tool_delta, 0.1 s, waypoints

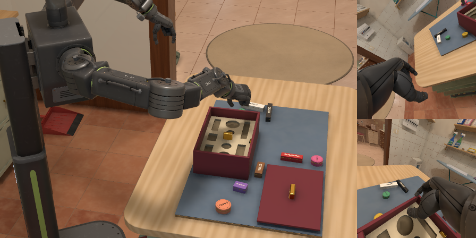R 184 1035 1697, 3 91 40, 95 -14 26, 21, tips 12 16 104, 13 63 105, 5 36 63, -8 34 56, -18 33 50. L -67 969 2039, 0 100 0, -99 0 -12, 32, tips 13 -8 104, 12 -70 106, 5 -37 62, -9 -34 55, -18 -33 50. Base. Camera 1180, -1 54 84, 100 2 0

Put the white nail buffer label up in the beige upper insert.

R565562536510486453500t500501500m500500499r500500500l500500500 L499500500501499501499t500501500i500500500m500500500r500500499l500500500 B500500500
